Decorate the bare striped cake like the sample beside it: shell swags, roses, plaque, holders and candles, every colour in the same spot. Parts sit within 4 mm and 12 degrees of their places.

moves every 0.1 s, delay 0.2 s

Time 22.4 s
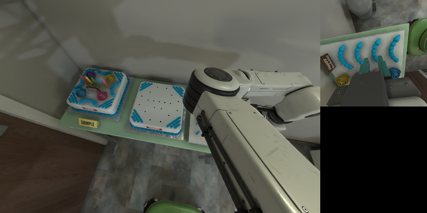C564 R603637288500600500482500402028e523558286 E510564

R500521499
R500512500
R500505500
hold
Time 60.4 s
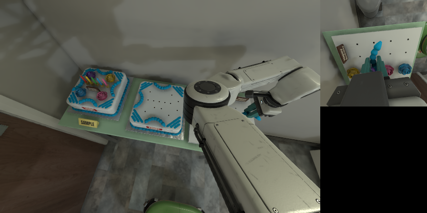C564 R605626308500600500499500400021e526560286 E510564

R464488505500481501500
R463490505499481501500
R463491505499480500500
R463492505500480500500
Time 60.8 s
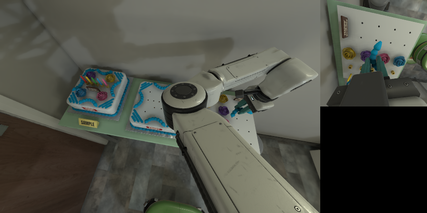C564 R585624306500600500524500403021e507563279 E510564

R463493505500481500500
R463494506500481500500e473498486
R463495506500481500500
R463496505500481501500
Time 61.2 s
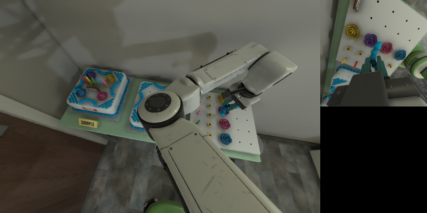C564 R569621308500600500551500414021e494563273 E510564

R463496505500481501500
R462496505500481500500
R462497505500481500500
R462498506500480500500e480499482
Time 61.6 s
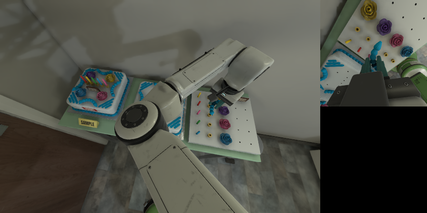C564 R559616315500600500574500432021e491560268 E510564

R463499506500480500500e481498483
R462499506500481500500
R462500505500481500500
R462501505500481501500
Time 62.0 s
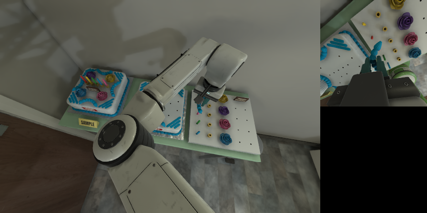C564 R538619313500600500589500454021e476564258 E510564

R463504505500482501500
R465505505500485500500
R472507504500490500500
R482510503e495500493
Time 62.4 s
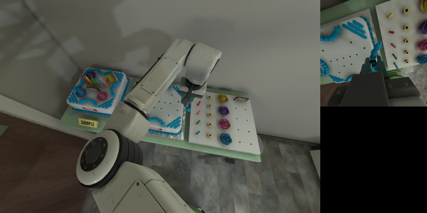C564 R528617319500600500598500480021e478562253 E510564

R492510501
R497506500
R500502500
hold
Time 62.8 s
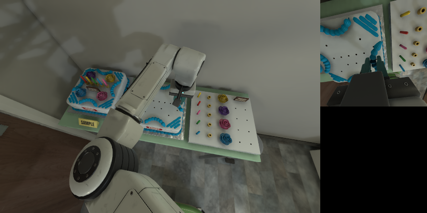C564 R518624316500600500598500482021e470566249 E510564

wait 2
R500504500
R500510500
R500514500
R500514500
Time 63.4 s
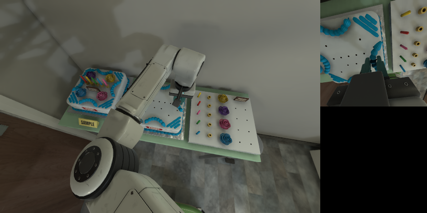C564 R518625317500600500598501481021e470567249 E510564

R500513500
R501512500
R500510499
R500509499
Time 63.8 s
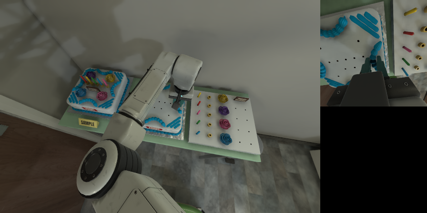C564 R518631317500600500598500481021e472570248 E510564

R500505500
hold
hold
R500500500500500500540
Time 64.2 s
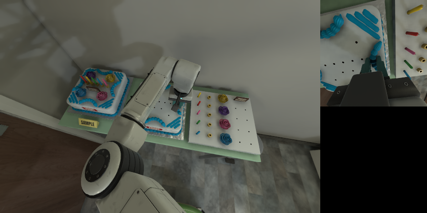C564 R518634317500600500598500481021e472571248 E510564

R500500500500500500540
R500500500500500500540
R500500500500500500540
R500500500500500500532
hold
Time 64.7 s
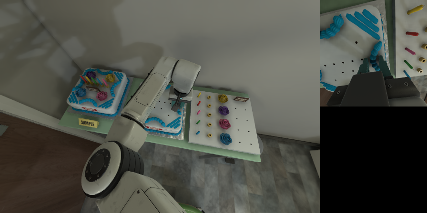C564 R518634317500600500598500481040e472571248 E510564

hold
hold
hold
hold
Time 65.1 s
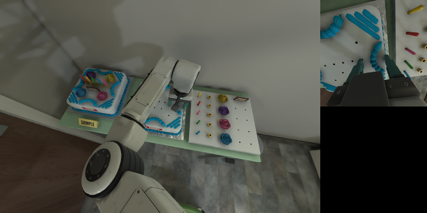C564 R518634317500600500598500481063e472571248 E510564

R500498500
R500496500
R501490499
R502484499
R508481497
R520484493e501494506
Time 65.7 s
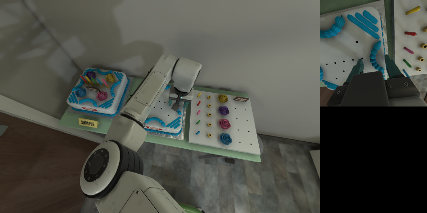C564 R518631317500600500598500481063e472570248 E510564

R533489488e506498509
R544493484e512504512
R551496482e517508515
R554499481e520509517
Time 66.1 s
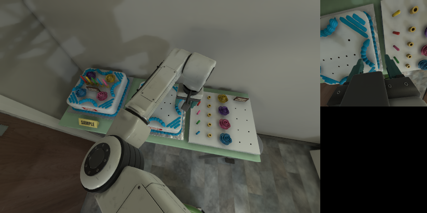C564 R530626312499600500598501481063e474569252 E510564

R554501481e523510517
R554503480e527511518
R554505480e529512518
R554507481e532512518
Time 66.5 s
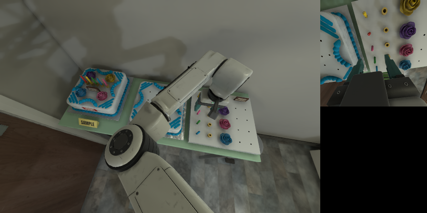C564 R553626304499600500598501481063e484573259 E510564

R550509482e532512515
R544511484e530511512
R533514488
R520515493
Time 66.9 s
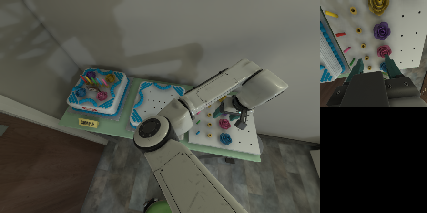C564 R573629296499600500598501481063e497578266 E510564

R509512497500500499500
R503506499
R500502500
hold
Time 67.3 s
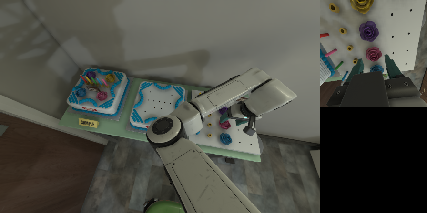C564 R579634294500600500598500481063e501581266 E510564

hold
hold
R500503500
R500508500
R500517500
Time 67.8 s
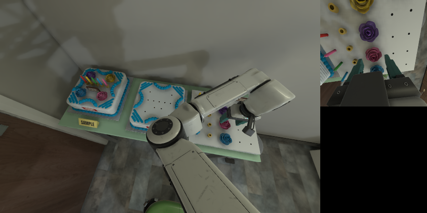C564 R579635294500600500598500481063e501581266 E510564

R500522500
R500521500
R500516500
R500510499
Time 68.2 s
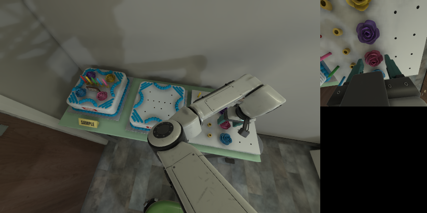C564 R579643295500600500598500481063e502584263 E510564

hold
hold
R500500500
hold
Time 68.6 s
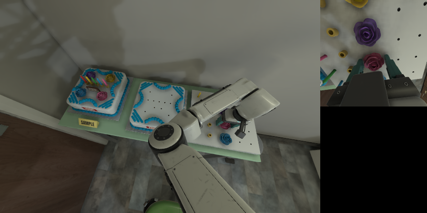C564 R579645294500600500598500481063e502585262 E510564

hold
hold
R500499500500500500497
R500499500500500500496
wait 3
R500500500500500500497
hold
R500500500500500500497
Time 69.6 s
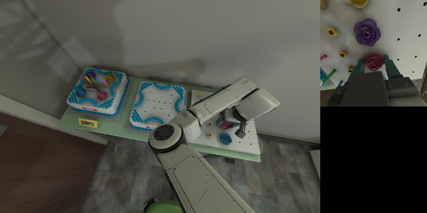C564 R579645294500600500598500481056e502585262 E510564

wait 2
R500497500
R500492500
R500485500e498492506
R499479500
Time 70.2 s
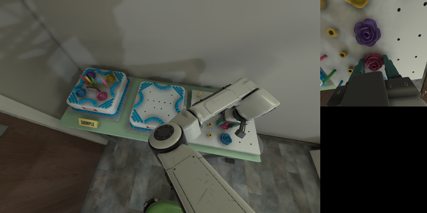C564 R579645295500600500598500481055e502585263 E510564

R493473500
R481467502
R468466504
R458470505
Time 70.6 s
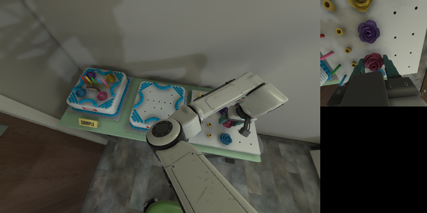C564 R577635295500600500598500481055e498580264 E510564

R451476505e463483485
R448481506e462483481
R446485506e464485477
R446488506e467487474
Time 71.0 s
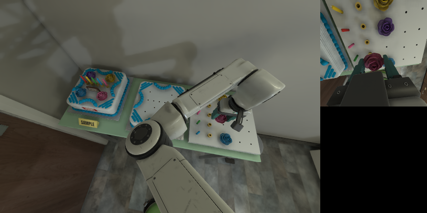C564 R559624297500600500598500481055e483574258 E510564

R445490506e469487473
R445493506e472488473
R444496506e475489472
R444498506e478490473
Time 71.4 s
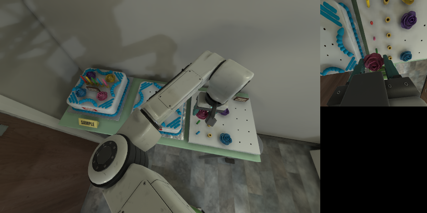C564 R536619300500600500598500481055e470569247 E510564

R448501506e482492476
R456505505e487495480
R468509504
R481512502
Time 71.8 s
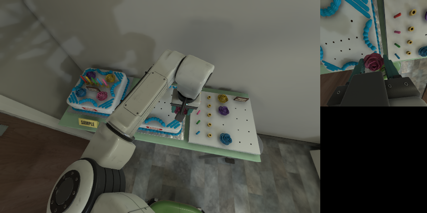C564 R514619302500600500598499481055e462565237 E510564

R492511501
R498506500
R500502500
hold
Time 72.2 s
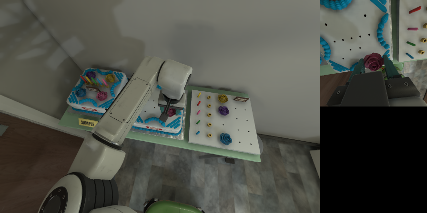C564 R507623303500600500598500481055e461566234 E510564

hold
hold
R500504500
R500510500
R500513500
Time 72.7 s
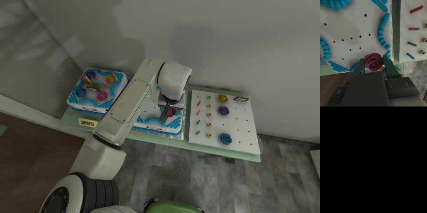C564 R507624303500600500598500481055e461567234 E510564

R500513500
R500512500
R500512500
R500511500
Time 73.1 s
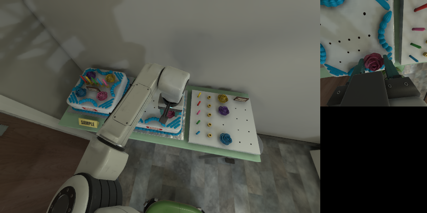C564 R507630304500600500598500481055e463570233 E510564

R500509499
R500505499
hold
hold
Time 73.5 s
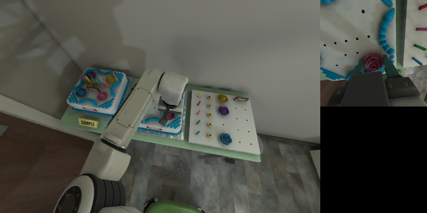C564 R507634303500600500598500481055e464571233 E510564

R500500500500500500508
hold
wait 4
R500498500
R500496500
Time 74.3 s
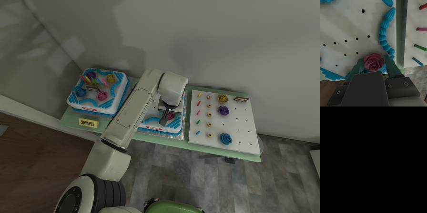C564 R507634303500600500598500481063e464571233 E510564

R500491500
R500483500
R502478499e495488504
R505478498
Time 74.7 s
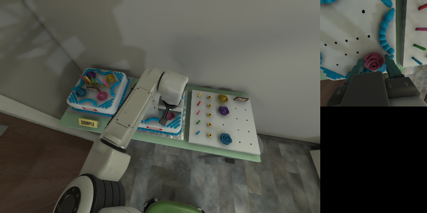C564 R507631303500600500598500481063e463570233 E510564

R513482495
R523487491
R536493486
R545497483
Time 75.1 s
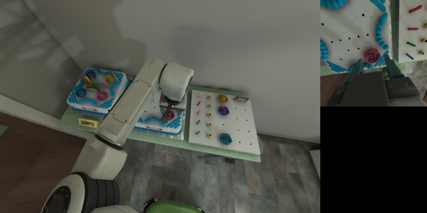C564 R510623302500600500598500481063e462567235 E510564

R549500481e513509516
R550502480
R550504480
R550505480e519506523
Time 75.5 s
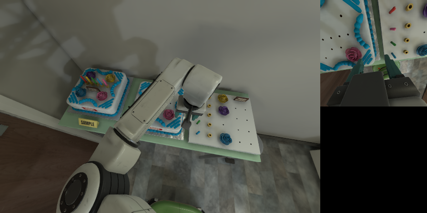C564 R529622295500600500598500481063e468571241 E510564

R550506480e520499528
R549507480e524503527
R550509480e530513524
R549510480
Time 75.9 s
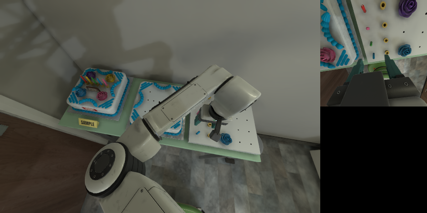C564 R549624286500600500598500481063e477573252 E510564

R546512482
R540514485
R529515489
R516514493
